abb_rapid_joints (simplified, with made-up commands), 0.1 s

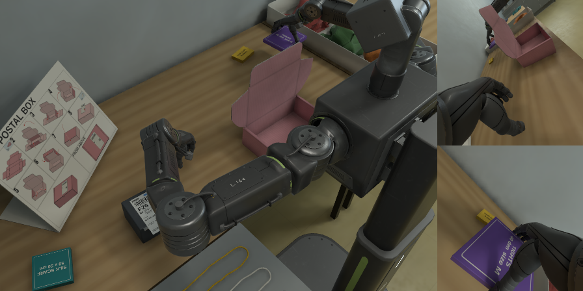R joints 64 54 -65 71 67 -50 12, 649 -380 112, 3 0 -100, 100 9 3, 81, tips 13 -19 98, 18 98 100, 3 98 101, -10 97 99, -24 88 86. L joints 94 89 -105 119 110 -51 -45, 400 301 142, 0 -1 -100, -43 90 0, 49, tips 13 -9 104, 17 -70 106, 4 -70 105, -10 -70 102, -23 -72 92. Torso joints 697. Base. Camera -261 759 1076, 50 -44 -74, -66 -76 1
T_ROB_R: MoveAbsJ [64.3,54.4,-64.9,71.4,67.5,-50.3,11.6], v10, fine, tool0;
T_ROB_R: g_MoveTo 80.6;
T_ROB_R: Set_thumb [12.8,-19.4,98.5];
T_ROB_R: Set_index [17.7,97.9,99.5];
T_ROB_R: Set_middle [3.2,97.5,101.1];
T_ROB_R: Set_ring [-10.4,96.9,98.9];
T_ROB_R: Set_little [-23.9,87.6,85.9];
T_ROB_L: MoveAbsJ [93.8,88.6,-104.9,119.0,110.5,-51.1,-44.9], v10, fine, tool0;
T_ROB_L: g_MoveTo 49.0;
T_ROB_L: Set_thumb [12.8,-8.5,104.3];
T_ROB_L: Set_index [17.2,-70.3,105.5];
T_ROB_L: Set_middle [3.6,-70.0,105.4];
T_ROB_L: Set_ring [-10.3,-69.9,102.0];
T_ROB_L: Set_little [-22.8,-71.8,92.0];
Set_torso [696.6];
Set_base [0.0,0.0,0.0];

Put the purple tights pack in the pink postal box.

T_ROB_R: MoveAbsJ [58.5,65.5,-63.3,86.6,76.5,-48.0,1.3], v800, fine, tool0;
T_ROB_R: Set_thumb [10.1,-9.7,101.4];
T_ROB_R: Set_index [17.8,90.8,102.5];
T_ROB_R: Set_middle [3.0,90.7,103.3];
T_ROB_R: Set_ring [-9.1,88.2,101.7];
T_ROB_R: Set_little [-23.9,87.7,86.1];
T_ROB_L: g_MoveTo 49.3;
T_ROB_L: Set_thumb [13.0,-8.4,104.4];
T_ROB_L: Set_index [17.1,-70.2,105.3];
T_ROB_L: Set_middle [3.6,-70.2,105.4];
T_ROB_L: Set_ring [-10.2,-69.8,101.9];
T_ROB_L: Set_little [-23.6,-71.3,92.0];
Set_base [0.1,-0.1,0.0];
